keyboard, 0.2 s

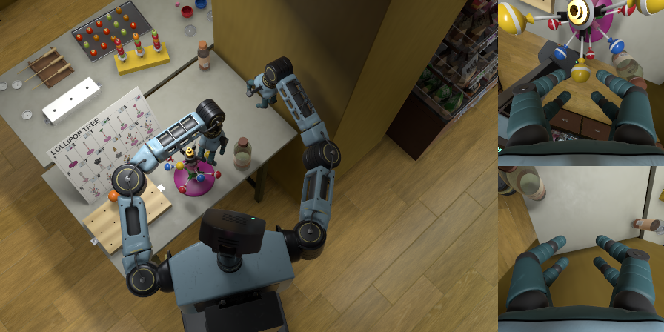R 75 1625 919, -26 96 11, -56 -24 79, 40, tips 18 -28 131, 19 28 131, -19 27 131, -19 -28 131. L -75 1601 681, 0 98 -18, 48 15 87, 40, tips 19 28 131, 19 -28 131, -19 -24 130, -19 24 130. Base. Camera 1897, 2 93 37, 100 -3 0

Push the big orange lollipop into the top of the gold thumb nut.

L> d3 r21 s2 z12 thumb 0 4 0 index 0 -4 0 middle 0 -4 1 ring 0 5 0
